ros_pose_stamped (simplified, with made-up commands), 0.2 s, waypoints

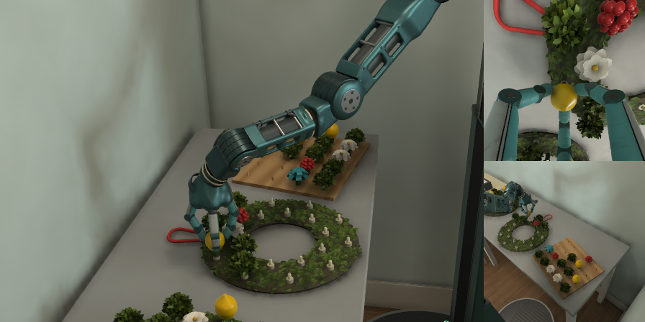R 562 308 922, 0 0 -100, -95 32 0, 40, tips 0 -29 152, 23 14 152, -24 14 152. Base. Camera 331 1445 1695, 12 -88 -45, -99 -10 -7
pose: {position: {x: 0.5616, y: 0.3075, z: 0.9219}, orientation: {x: -0.585, y: 0.811, z: 0.000, w: 0.000}}
gripper: {position: 0.0396}
thumb: {thumb_x: 0.0000, thumb_y: -0.0290, thumb_z: 0.1516}
index: {index_x: 0.0235, index_y: 0.0135, index_z: 0.1522}
middle: {middle_x: -0.0245, middle_y: 0.0141, middle_z: 0.1518}
base: {forward: 0.0000, left: 0.0000, turn_left: 0.000}

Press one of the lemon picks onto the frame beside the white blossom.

pose: {position: {x: 0.5616, y: 0.3067, z: 0.9345}, orientation: {x: -0.585, y: 0.811, z: 0.000, w: 0.000}}
gripper: {position: 0.0428}
thumb: {thumb_x: 0.0000, thumb_y: -0.0304, thumb_z: 0.1515}
index: {index_x: 0.0240, index_y: 0.0143, index_z: 0.1522}
middle: {middle_x: -0.0256, middle_y: 0.0149, middle_z: 0.1517}
base: {forward: -0.0001, left: 0.0000, turn_left: 0.000}
